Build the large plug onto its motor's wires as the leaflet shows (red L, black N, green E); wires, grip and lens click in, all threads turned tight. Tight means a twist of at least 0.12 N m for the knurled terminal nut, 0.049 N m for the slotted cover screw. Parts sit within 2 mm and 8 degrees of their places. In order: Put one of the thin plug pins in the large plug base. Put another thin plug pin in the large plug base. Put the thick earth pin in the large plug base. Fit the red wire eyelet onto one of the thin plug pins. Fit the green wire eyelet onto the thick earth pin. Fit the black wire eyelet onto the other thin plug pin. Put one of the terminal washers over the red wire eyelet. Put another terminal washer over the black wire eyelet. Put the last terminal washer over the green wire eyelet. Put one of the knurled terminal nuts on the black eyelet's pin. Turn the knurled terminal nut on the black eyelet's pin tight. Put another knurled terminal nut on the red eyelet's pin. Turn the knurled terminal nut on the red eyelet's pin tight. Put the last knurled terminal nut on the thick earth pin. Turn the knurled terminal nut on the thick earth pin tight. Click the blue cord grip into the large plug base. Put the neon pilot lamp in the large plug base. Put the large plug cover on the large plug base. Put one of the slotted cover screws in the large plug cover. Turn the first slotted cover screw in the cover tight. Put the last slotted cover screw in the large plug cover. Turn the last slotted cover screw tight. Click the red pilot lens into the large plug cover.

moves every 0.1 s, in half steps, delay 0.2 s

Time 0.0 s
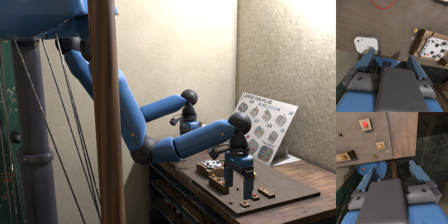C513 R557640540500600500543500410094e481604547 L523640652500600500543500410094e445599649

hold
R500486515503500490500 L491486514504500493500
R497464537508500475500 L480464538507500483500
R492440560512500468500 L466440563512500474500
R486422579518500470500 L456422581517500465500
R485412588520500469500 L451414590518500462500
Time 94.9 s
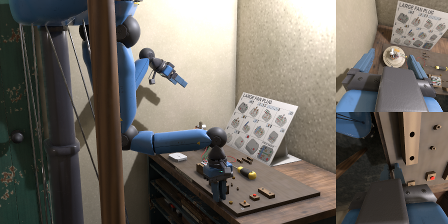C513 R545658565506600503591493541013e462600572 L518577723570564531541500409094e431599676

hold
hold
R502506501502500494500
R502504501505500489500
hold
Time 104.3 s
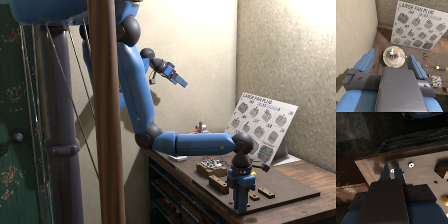C513 R560658544500600500459500591017e483598566 L518577723570564531541500409094e431599676

hold
hold
hold
hold
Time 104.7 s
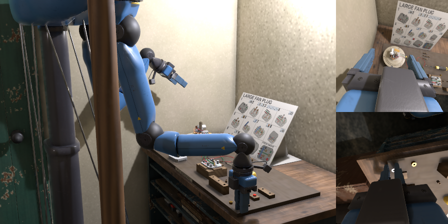C513 R561658543500600500459500591017e485597566 L518577723570564531541500409094e431599676

hold
R499504496
R500504492
R502504492
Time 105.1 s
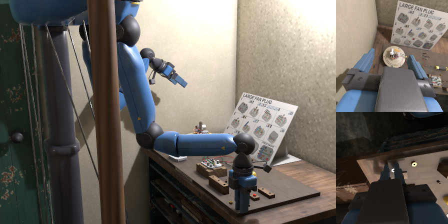C513 R561658543500600500459500591017e485597566 L518577723570564531541500409094e431599676

R501504496502500501500
R501504498508500502500
R498504499511500505500
R498504499509500505500
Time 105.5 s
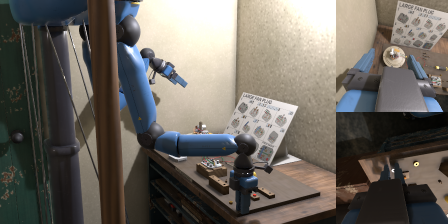C513 R561658542499600503459497591017e486597565 L518577723570564531541500409094e431599676

hold
R500504500
hold
hold
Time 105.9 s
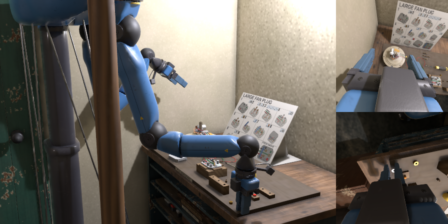C513 R561658542497600507459493591017e488596564 L518577723570564531541500409094e431599676

R500504500500500500493
hold
hold
hold
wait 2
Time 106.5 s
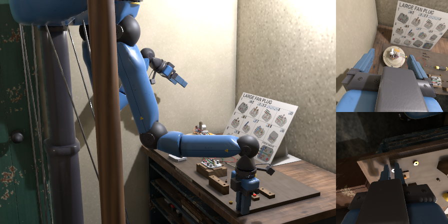C513 R561658542497600507459493591011e488596564 L518577723570564531541500409094e431599676

hold
hold
R498504499506500502500
R498504499509500505500
R500502500507500504500
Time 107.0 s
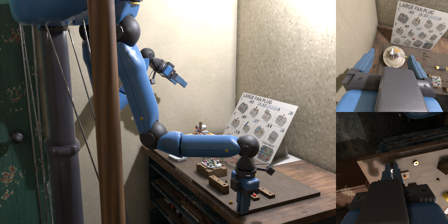C513 R561658542497600508459491591011e488596563 L518577723570564531541500409094e431599676

R500500500502500501500
R499498502497500497500
R499494504493500496500
R496490505485500493500
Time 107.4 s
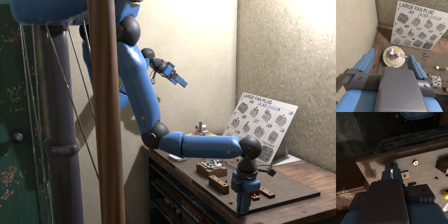C513 R561658542495599511460488591011e489596562 L518577723570564531541500409094e431599676

R496490507481500492500
R496494507
R499498502496500499500
hold
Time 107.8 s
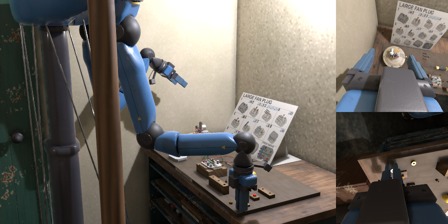C513 R561656543500600500459500591011e484597566 L518577723570564531541500409094e431599676

hold
hold
hold
R497494501
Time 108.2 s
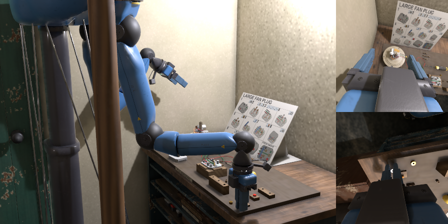C513 R561657543500600500459500591011e484597566 L518577723570564531541500409094e431599676

R499488504500498500500
R498470514500492500500
R495448530500482500500
R488428559501470503500
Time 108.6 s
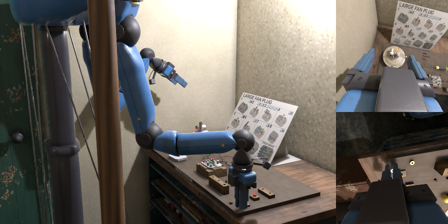C513 R561653544500600500457500590011e484598566 L518577723570564531541500409094e431599676

R484420587501460503500
R478442612501454503500
R474472630501452503500
R475490637501452503500
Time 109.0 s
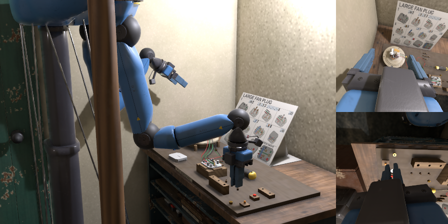C513 R557638562499600500433500575011e480598570 L518577723570564532541500409094e431599676

R474498638501454503500
R474502638504454501500
R475504637504454501500
R476510626503458503500
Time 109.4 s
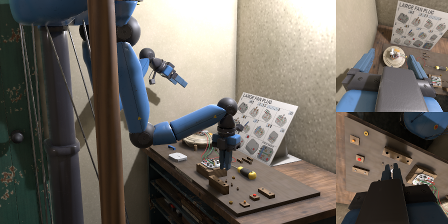C513 R552637589498600499414499551011e478599573 L518577723570564532541500409094e431599676

R480518611503464503500
R487526577504474501500
R491528541502486501500
R497520516
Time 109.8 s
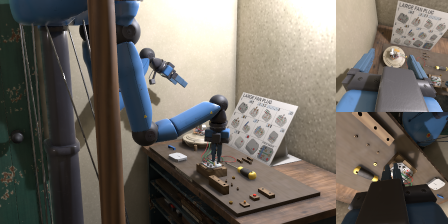C513 R548641615497600500402497521011e480598579 L518577723570564531541500409094e431599676

hold
hold
hold
hold
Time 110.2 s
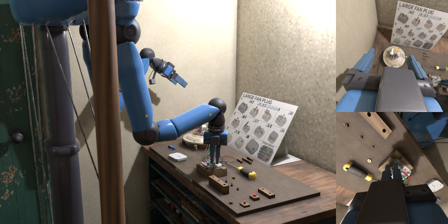C513 R547643617497600500402497519011e480598580 L518577723570564531541500409094e431599676

R500504500
R498506499
R498506499
R500504500
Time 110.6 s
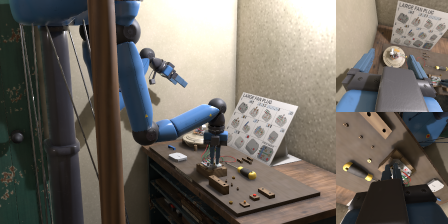C513 R547644617497600500402497519011e480598580 L518577723570564531541500409094e431599676

R500502500
hold
hold
R500502500500500500503
hold
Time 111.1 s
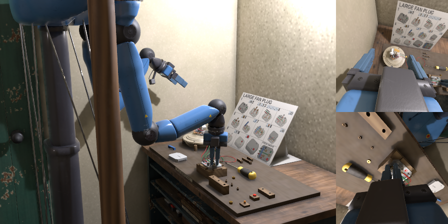C513 R547645617497600500402497519011e480598579 L518577723570564531541500409094e431599676

hold
hold
hold
hold
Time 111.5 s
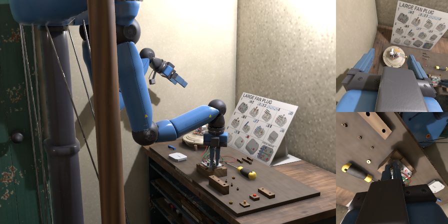C513 R547645617497600500402497519014e480598579 L518577723570564531541500409094e431599676

hold
R500490500
R503480499502498501505
R514472496506486500500
R530470492512474502500
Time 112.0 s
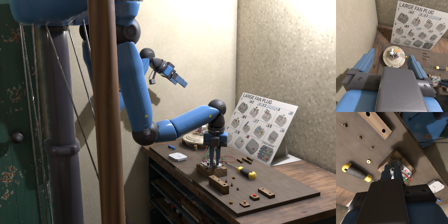C513 R547643617497600500402497519014e480598580 L518577723570564531541500409094e431599676

R555482486520456504500
R573502481525442501500
R564528482527440500500
R545548489526446498500
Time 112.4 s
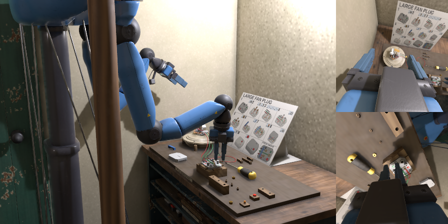C513 R556639615494599511400495493019e489596580 L518577723570564531541500409094e431599676

R525550495516466496500
R509538499508484496500
R500518500
hold
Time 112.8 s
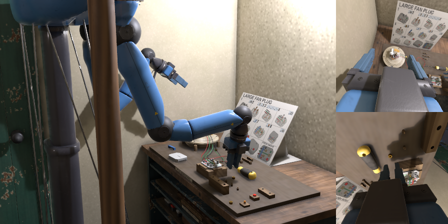C513 R565649613489597523408499460019e494595579 L518577723570564531541500409094e431599676

hold
hold
R500518500
R498532499
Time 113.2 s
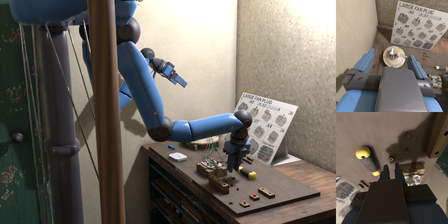C513 R565650613490597524409500459019e494595579 L518577723570564531541500409094e431599676

R498530499
R500522500
hold
R500502500
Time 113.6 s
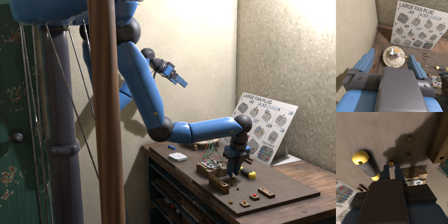C513 R565656613489597524409500459019e494595579 L518577723570564531541500409094e431599676

hold
R498500499500500500488
hold
hold
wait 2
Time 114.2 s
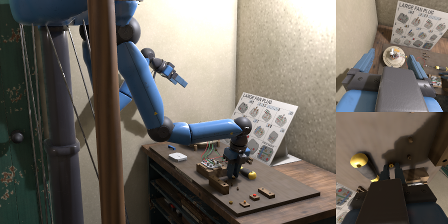C513 R565657613490597524409500459013e493595579 L518577723570564531541500409094e431599676

hold
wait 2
R500488500
R500474500500498500500
R492456504498488499500
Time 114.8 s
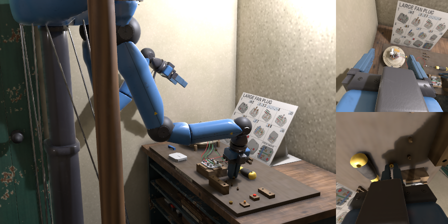C513 R565656613490597524409500459011e493595579 L518577723570564531541500409094e431599676

R484438512498474499500
R466422529500452494500
R446420546503436490500
R427456559502434494500
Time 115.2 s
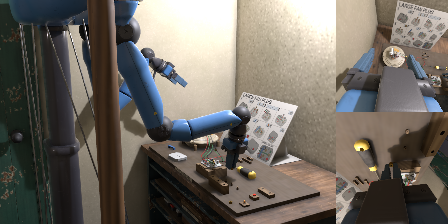C513 R561643616488597521419503441011e492595580 L518577723570564531541500409094e431599676

R424496564499440502500
R444522546498460508500
R470532522496480511500
R487522507498492508500
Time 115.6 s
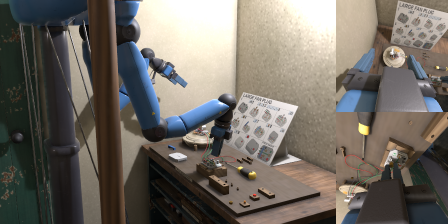C513 R548638627482597515449504414011e488596583 L518577723570564532541500409094e431599676

hold
R501500498
hold
hold
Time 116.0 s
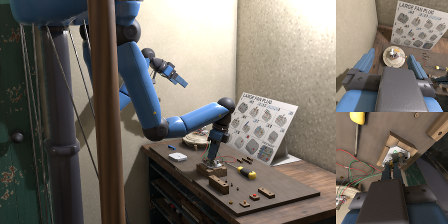C513 R545642629477597512453500412011e489596584 L518577723570564531541500409094e431599676

hold
R500504500
R502508501
R500508500
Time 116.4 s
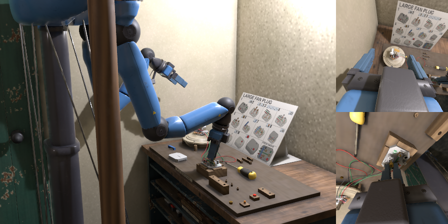C513 R545642629477597512453500412011e489596584 L518577723570564531541500409094e431599676

R500506500
hold
hold
hold
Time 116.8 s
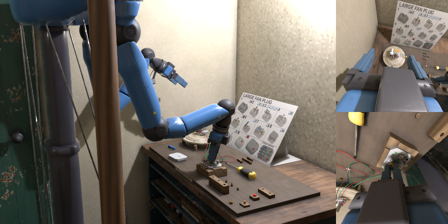C513 R545644629477597512453500412011e488596584 L518577723570564531541500409094e431599676

R500502500500508500500
R502504501500522500500
R503502503500556500500
R505502506500592500500
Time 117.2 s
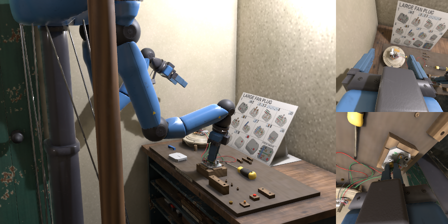C513 R545644629478597513449500414011e488596584 L518577723570564531541500409094e431599676

R506502506500608500500
R507500504500602500500
R506500502500564500500
hold
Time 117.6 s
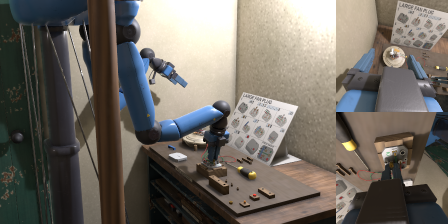C513 R547644630493597525404500473011e480598579 L518577723570564531541500409094e431599676

hold
hold
R500500500502500501510
R500500500502500501503
R500500500500500500500
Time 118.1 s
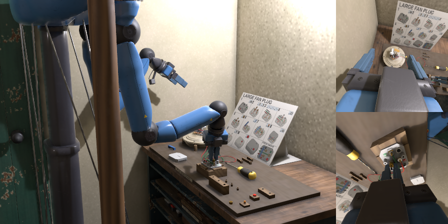C513 R547644630495597525402500482011e479598579 L518577723570564531541500409094e431599676

hold
hold
hold
hold
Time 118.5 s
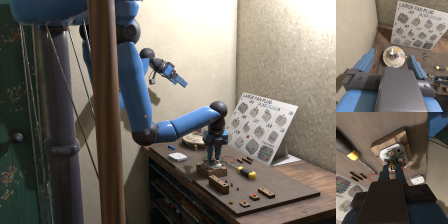C513 R547644630495597526402500482014e479598579 L518577723570564531541500409094e431599676

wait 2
R500490500 L509520469497500510460
R501478498499498497500 L518544436492500520460
R508462481497490489500 L525560412487500527460
R518448462496480478500 L532568397486502531460
